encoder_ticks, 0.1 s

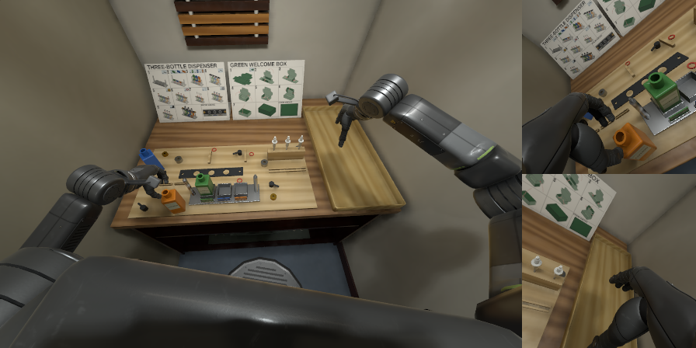R joints 73 41 -69 96 -132 78 -125, 569 -195 273, 0 0 -100, 100 -5 0, 96, tips 15 -12 123, 21 106 124, 4 106 125, -13 107 122, -28 104 102. L joints -28 47 24 135 36 -75 30, 309 394 174, 0 0 -100, -98 -20 0, 42, tips 15 -19 125, 24 -75 125, 6 -75 126, -10 -40 66, -22 -39 59. Torso joints 369. Base. Camera 63 11 691, 56 8 -82, 15 -99 0
2876,2515,1260,3136,543,2936,621,96,15,-12,123,21,106,124,4,106,125,-13,107,122,-28,104,102,1724,2581,2324,3580,2461,1192,2395,42,15,-19,125,24,-75,125,6,-75,126,-10,-40,66,-22,-39,59,369,0,0,2048

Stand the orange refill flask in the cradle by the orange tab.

2876,2515,1260,3136,543,2936,621,96,15,-12,123,21,106,124,4,106,125,-13,107,122,-28,104,102,1722,2577,2319,3578,2455,1198,2393,41,15,-18,125,24,-75,125,6,-75,125,-10,-40,66,-21,-39,59,370,0,0,2048
